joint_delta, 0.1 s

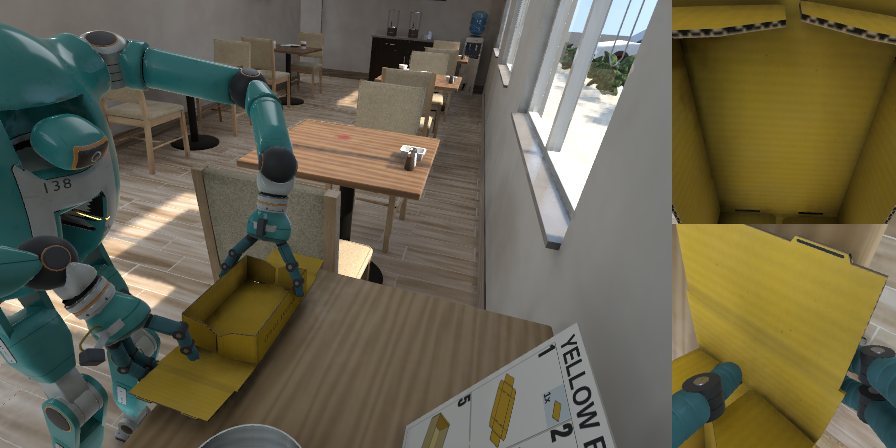R joints 62 67 -78 121 -146 51 67, 467 -178 44, 53 23 -82, -77 -28 -58, 51, tips 0 -34 146, 12 33 147, -12 34 147. L joints 83 41 -83 81 -82 58 52, 509 42 58, -1 -34 -94, 100 -1 0, 126, tips 0 81 142, 12 -80 143, -12 -79 144. Torso joints 480. Base. Camera 818 -531 553, -24 84 -48, 95 30 6

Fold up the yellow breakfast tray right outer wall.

R504531538540501523565499t500500500i500499500m500499500 L497497499495500500496499t500479507i500517506m500518506 B500500500
